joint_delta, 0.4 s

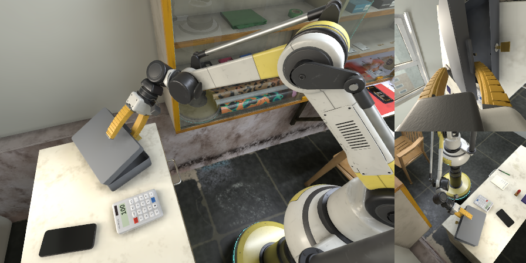R joints -32 52 124 47 77 10, 557 550 334, -20 72 -67, 20 -64 -75, 65. Torso joints 204. Camera 60 493 906, 56 -27 -78, -41 -91 2

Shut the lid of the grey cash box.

R509514514504519496499
